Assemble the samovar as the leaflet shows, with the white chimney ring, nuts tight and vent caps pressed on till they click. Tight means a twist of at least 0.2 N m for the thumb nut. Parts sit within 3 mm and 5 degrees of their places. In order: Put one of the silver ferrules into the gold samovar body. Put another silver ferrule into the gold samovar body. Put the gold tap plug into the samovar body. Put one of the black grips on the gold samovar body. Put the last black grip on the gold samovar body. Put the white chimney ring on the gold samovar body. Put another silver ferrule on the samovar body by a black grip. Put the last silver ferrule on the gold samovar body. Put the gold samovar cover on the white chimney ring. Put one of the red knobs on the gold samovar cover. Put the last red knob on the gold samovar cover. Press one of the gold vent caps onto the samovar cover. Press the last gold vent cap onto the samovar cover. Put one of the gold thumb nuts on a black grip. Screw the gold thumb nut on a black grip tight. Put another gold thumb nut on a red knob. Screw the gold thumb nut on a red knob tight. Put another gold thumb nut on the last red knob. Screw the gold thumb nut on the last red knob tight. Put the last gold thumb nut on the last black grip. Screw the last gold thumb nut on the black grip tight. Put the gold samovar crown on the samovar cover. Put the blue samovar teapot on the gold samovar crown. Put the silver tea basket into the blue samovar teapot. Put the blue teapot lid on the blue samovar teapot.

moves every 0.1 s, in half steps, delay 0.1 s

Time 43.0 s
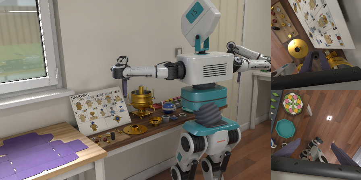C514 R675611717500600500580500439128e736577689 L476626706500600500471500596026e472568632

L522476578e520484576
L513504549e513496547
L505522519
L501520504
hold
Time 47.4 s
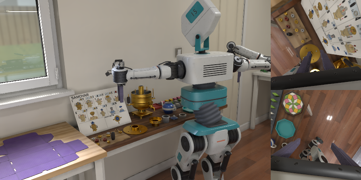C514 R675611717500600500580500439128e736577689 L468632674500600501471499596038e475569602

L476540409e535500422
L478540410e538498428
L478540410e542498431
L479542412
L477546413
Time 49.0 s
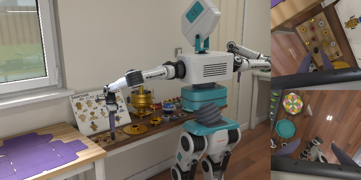C514 R675611717500600500580500439128e736576689 L456662627500600500471500596038e495568569

L498538500
L500544500
L500544500
L500542500
L500536500e490510512
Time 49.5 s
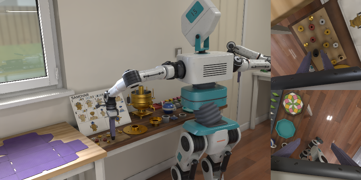C514 R675611717500600500580500439128e736576689 L456674627500600500471500596038e491568573

L500522498
hold
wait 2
L500500500500500500462
hold
hold
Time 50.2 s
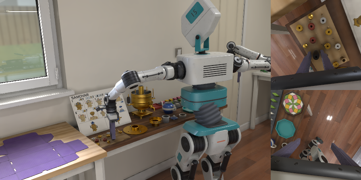C514 R675611717500600500580500439128e736577689 L456677627500600500471500596038e491569573

hold
hold
hold
L501494504
L508470513
L520446523
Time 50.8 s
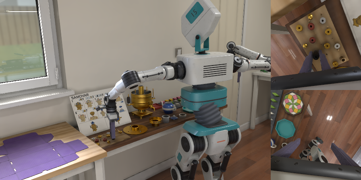C514 R674611717500600500580500439128e736577689 L456674628500600500471500596026e491569573

L535438541
L547440560
L553446571e484508517
L558452574
L558454576
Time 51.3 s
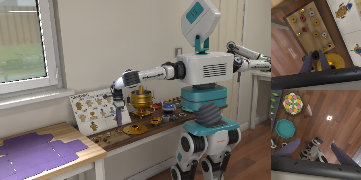C514 R675611717500600500580500439128e736577689 L467659642499600500471500596026e491569573

L558456576
L558456576
L558456576
L558456574
L560456574
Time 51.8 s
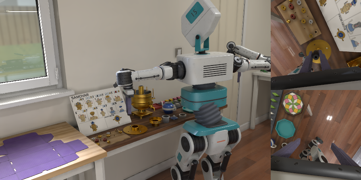C514 R675611717500600500580500439128e736577689 L485645665499600500471500596026e479570591

L560456576
L558456576
L556458576
Re500498500 L554460579e483486604
L553460583e492480606
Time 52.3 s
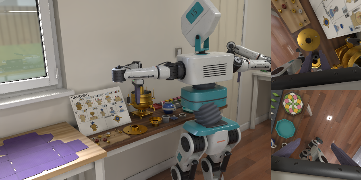C514 R675611717500600500580500439128e736577689 L500634684500600500471500596026e472570612

L551462585e500480605
L549466586e510482606
L548470588e518484603
L544470590e525482597
L540472593
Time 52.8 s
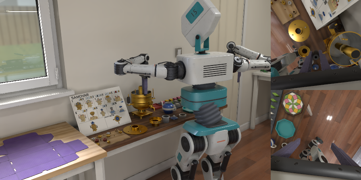C514 R675611717500600500580500439128e736577689 L515624711500600499471501596026e476563648

L539476595
L535480598
L531484598
L529486599
L529488601e564486573
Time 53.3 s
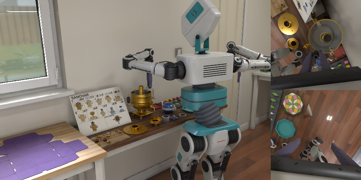C514 R675611717500600500580500439128e736577689 L525618738500600499471501596026e489560673

L527494601
L525506595
L522518582
L512528551
L503534520
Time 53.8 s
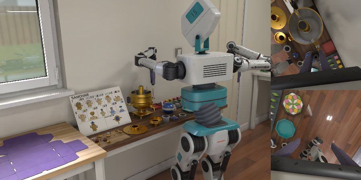C514 R675611717500600500580500439128e736577689 L532621760500600499471501596026e508561690

L497524505
hold
hold
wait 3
L498500498
hold
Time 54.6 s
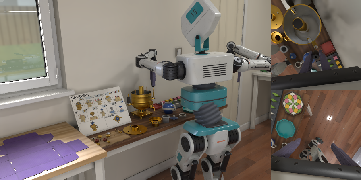C514 R675611717500600500580500439128e736577689 L532624761500600500471500596026e508562690

hold
hold
L500510500
L500518500
L500522500
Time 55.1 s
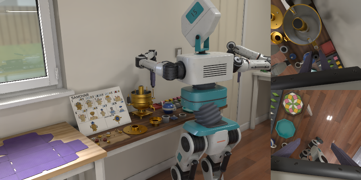C514 R675611717500600500580500439128e736577689 L532626760500600500471500596026e508563690

L500522500
L500532500
L500544500e498514498
L500548500
L500546500
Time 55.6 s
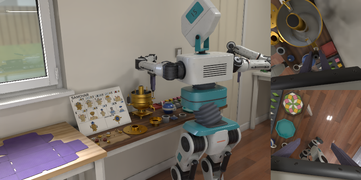C514 R675611717500600500580500439128e736577689 L531636761500600500471500596026e507567690

L500546500
L500544500
L500530500
L500514500
hold
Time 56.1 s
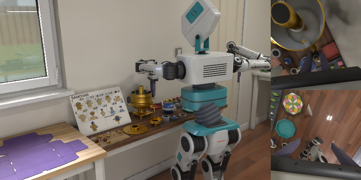C514 R675611717500600500580500439128e736577689 L531645761500600500471500596026e507572690

L500502500
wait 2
L500502500500500498540
L500502500500500498540
L500502500500500500540
L500502500500500500540
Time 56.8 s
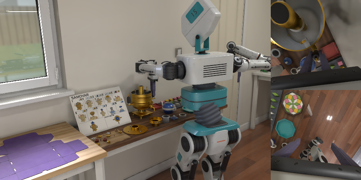C514 R675611717500600500580500439128e736577689 L531645761500600500471500596026e507572690

L502502500500500500534
hold
L500498500
hold
L506482497
L515454492
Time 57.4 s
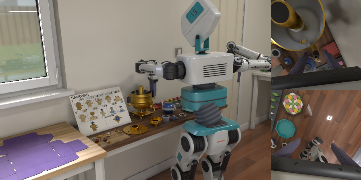C514 R675611717500600500580500439128e736577689 L532645761500600500471500596066e507573690

L535440478
L561446462e491464491
L582462451e495474495
L589482444e505488503
L591500444
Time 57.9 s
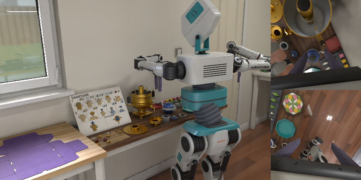C514 R675611717500600500580500439128e736577689 L547632751500600501471499596068e506565688

L591512446
L591520446
L589528446
L585536447e529512518
Re500500500 L581544449
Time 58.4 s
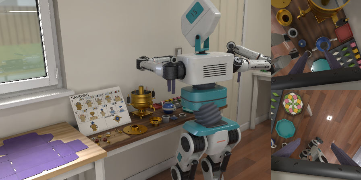C514 R675611717500600500580500439128e736577689 L569636738500600501471499596068e510567691

L574556456
L561572464
L541570476e524532509
L518562487
L506540497
